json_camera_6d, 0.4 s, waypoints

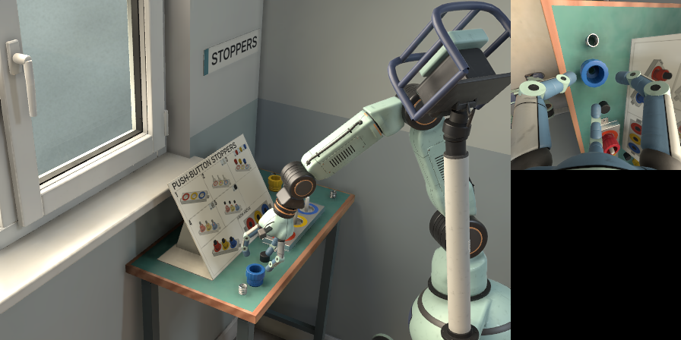R 19 234 1594, -36 83 43, -45 -55 70, 66, tips 0 -41 147, 36 21 147, -35 21 147. Base. Camera 997, 5 -89 -44
{"arm": {"position": [0.019, 0.234, 1.594], "rotation": [-0.820, -0.058, -0.569, -0.449, -0.552, 0.703], "gripper": 0.066, "thumb": [0.000, -0.041, 0.147], "index": [0.036, 0.021, 0.147], "middle": [-0.035, 0.021, 0.147]}, "base": [0.000, 0.000, 0.000]}

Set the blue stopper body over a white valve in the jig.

{"arm": {"position": [0.014, 0.244, 1.592], "rotation": [-0.818, -0.057, -0.572, -0.453, -0.548, 0.703], "gripper": 0.067, "thumb": [0.000, -0.041, 0.147], "index": [0.036, 0.021, 0.147], "middle": [-0.035, 0.020, 0.147]}, "base": [0.000, 0.000, 0.000]}
